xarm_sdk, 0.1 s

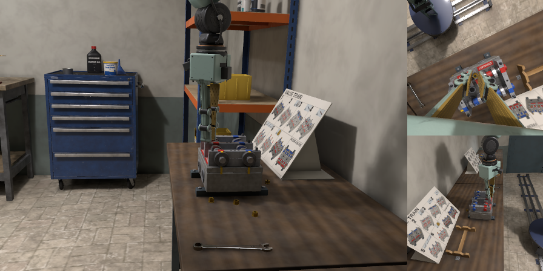R 221 -703 170, 0 0 -100, 84 -54 0, 20. Base. Camera -879 -543 427, 96 -13 -23, -12 -99 3
arm.set_servo_cartesian([221.0, -703.1, 169.8, 179.9, 0.2, 57.0])
arm.set_gripper_position(97)
base.move(0.0, 0.0, 0.0)

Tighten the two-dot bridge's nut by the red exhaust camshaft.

arm.set_servo_cartesian([220.7, -703.3, 169.7, 179.9, 0.2, 56.6])
base.move(0.0, -0.1, 0.0)
